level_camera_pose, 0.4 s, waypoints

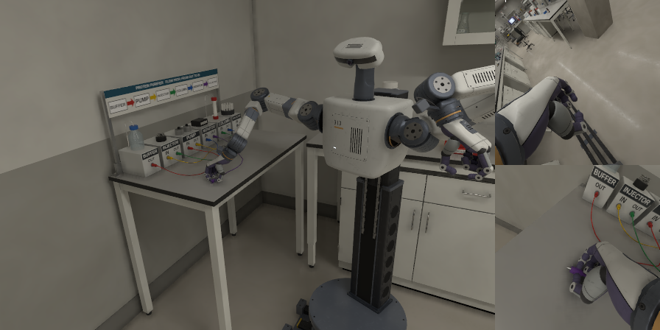R -197 628 1400, -13 97 -22, -86 0 52, 1, tips 18 35 106, 19 58 107, 7 44 73, -10 40 65, -22 39 59. L 489 353 729, -7 100 -5, -63 -1 78, 13, tips 17 -27 107, 18 -67 108, 7 -44 74, -10 -40 66, -21 -39 60. Base. Camera 1546, -2 37 93, 100 6 0
R451657600487597478414500552001t500500500i500500500m500500500r500500500l500500500 L622588432493600495437499578013t500500500i500500500m500500500r500500500l500500500 B500500500

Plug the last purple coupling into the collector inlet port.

R451653600487597478414500552000t504527481i506474479m500500495r500500496l501501496 L622588432493600495437499578014
